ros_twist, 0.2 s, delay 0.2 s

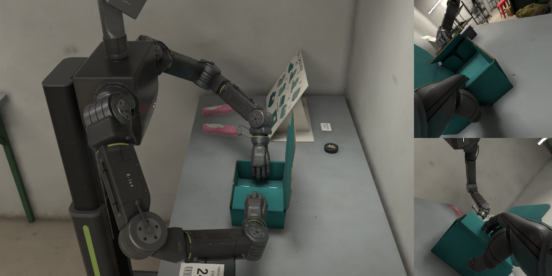R 428 -136 82, 2 68 -73, 2 73 68, 61, tips 13 3 104, 18 76 105, 3 78 105, -10 76 102, -23 77 91. L 442 128 14, 1 4 -100, 4 100 4, 5, tips 13 -32 103, 17 -48 104, 4 -50 103, -11 -49 101, -23 -54 91. Base. Camera 435 -1170 990, -10 84 -53, 99 9 -5

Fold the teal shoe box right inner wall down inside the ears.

right_twist: {linear: {x: 0.005, y: 0.077, z: -0.022}, angular: {x: -0.79, y: 0.03, z: 0.01}}
right_gripper: {position: 0.060}
right_thumb: {thumb_x: 0.000, thumb_y: 0.000, thumb_z: 0.000}
right_index: {index_x: 0.000, index_y: 0.000, index_z: 0.000}
right_middle: {middle_x: 0.000, middle_y: -0.006, middle_z: -0.002}
right_ring: {ring_x: 0.000, ring_y: 0.000, ring_z: 0.000}
right_little: {little_x: 0.000, little_y: 0.000, little_z: 0.000}
left_twist: {linear: {x: 0.000, y: 0.000, z: 0.000}, angular: {x: 0.00, y: 0.00, z: 0.00}}
left_gripper: {position: 0.001}
left_thumb: {thumb_x: 0.000, thumb_y: 0.000, thumb_z: 0.000}
left_index: {index_x: 0.000, index_y: 0.000, index_z: 0.000}
left_middle: {middle_x: 0.000, middle_y: 0.000, middle_z: 0.000}
left_ring: {ring_x: 0.000, ring_y: 0.000, ring_z: 0.000}
left_little: {little_x: 0.000, little_y: 0.000, little_z: 0.000}
cmd_vel: {linear: {x: 0.000, y: 0.000}, angular: {z: 0.00}}
